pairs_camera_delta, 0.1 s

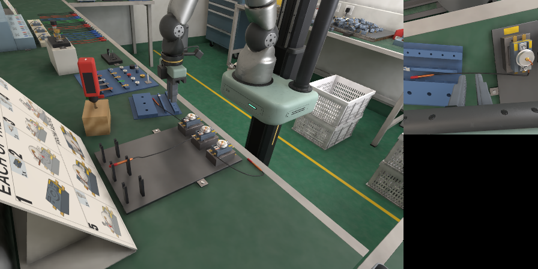R -100 -127 852, -8 80 60, 48 55 -68, 15. Base. Camera 503, 8 -80 -60

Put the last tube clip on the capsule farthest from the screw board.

position x=-23 y=-21 z=+37 rotation rx=-0.2 ry=+2.4 rz=+1.8
